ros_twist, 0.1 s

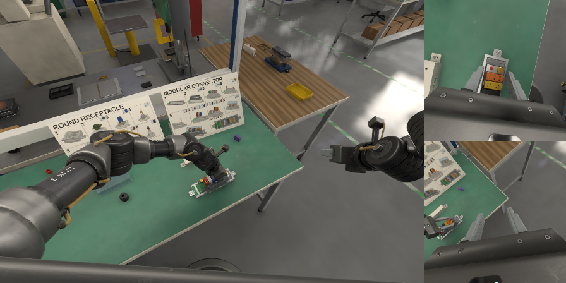R 481 -361 341, 61 0 -79, -1 -100 0, 50. L 545 -23 68, 23 -38 -90, -86 -51 0, 50. Base. Head 3 52. Camera 125 3 828, 62 3 -79, 5 -100 0

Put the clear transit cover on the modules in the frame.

right_twist: {linear: {x: 0.000, y: 0.000, z: 0.000}, angular: {x: 0.00, y: 0.00, z: 0.00}}
right_gripper: {position: 0.050}
left_twist: {linear: {x: -0.001, y: -0.003, z: 0.026}, angular: {x: 0.00, y: 0.00, z: 0.00}}
left_gripper: {position: 0.050}
cmd_vel: {linear: {x: 0.000, y: 0.000}, angular: {z: 0.00}}
head: {pan: 0.00, tilt: 0.00}
